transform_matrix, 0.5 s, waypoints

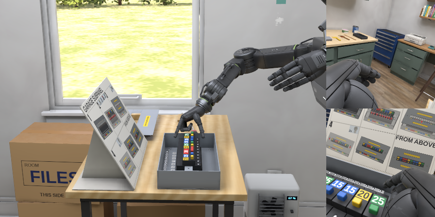R 574 -14 72, 1 54 -84, 100 0 1, 61, tips 13 -11 103, 13 89 104, 5 36 62, -9 34 55, -18 33 49. L 350 417 379, 69 -42 -59, -55 -83 -6, 81, tips 13 10 103, 18 -89 104, 3 -89 105, -11 -90 102, -24 -88 86. Base. Camera 585 1540 619, 5 -96 -27, -100 -5 -1
right matrix: -0.004 1.000 0.015 0.574 0.839 -0.005 0.543 -0.014 0.543 0.015 -0.839 0.072; gripper: 0.061; thumb: 0.013 -0.011 0.103; index: 0.013 0.089 0.104; middle: 0.005 0.036 0.062; ring: -0.009 0.034 0.055; little: -0.018 0.033 0.049
left matrix: 0.461 -0.553 0.695 0.350 -0.367 -0.831 -0.417 0.417 0.808 -0.063 -0.586 0.379; gripper: 0.081; thumb: 0.013 0.010 0.103; index: 0.018 -0.089 0.104; middle: 0.003 -0.089 0.105; ring: -0.011 -0.090 0.102; little: -0.024 -0.088 0.086
base: 0.000 0.000 0.000

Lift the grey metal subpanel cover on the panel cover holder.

right matrix: 0.001 1.000 0.013 0.574 0.842 -0.008 0.539 -0.025 0.539 0.010 -0.842 0.104; ring: -0.009 0.034 0.056; little: -0.018 0.033 0.050
left matrix: 0.459 -0.553 0.695 0.350 -0.369 -0.831 -0.417 0.417 0.808 -0.065 -0.586 0.378
base: 0.000 0.001 0.001
